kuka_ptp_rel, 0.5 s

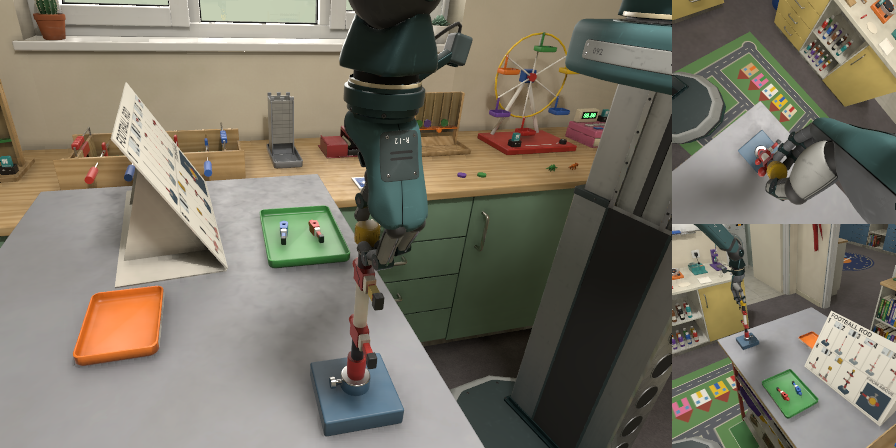R joints -14 54 82 43 -71, 597 102 1055, -5 -60 -80, 8 80 -60, 22, tips 14 26 125, 24 64 126, 6 63 125. Torso joints 866. Base. Camera 810 459 1282, -39 -79 -47, -91 42 4

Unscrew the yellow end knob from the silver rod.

PTP_REL {A1 -0.43, A2 -4.70, A3 9.98, A4 -5.22, A5 -58.00}
GRIP(7.3)
SET_middle({middle_x 0.9, middle_y 1.8, middle_z 0.6})
